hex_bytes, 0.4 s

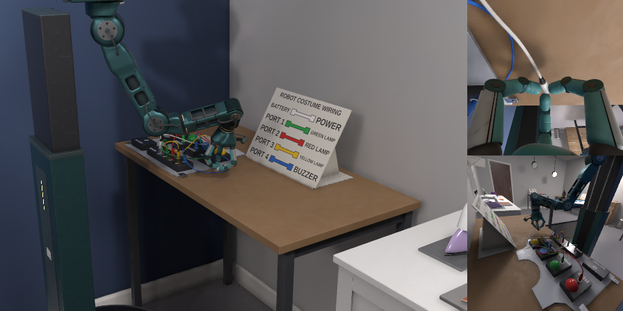R -56 787 2117, -21 97 -15, 8 -13 -99, 12, tips 0 -15 135, 13 7 136, -11 6 136. Base. Camera 825, 0 33 94, 100 0 0

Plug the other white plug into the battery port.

6D05683BE936978903FFF80081C7EB7E87ED7E08167F37EF800800800
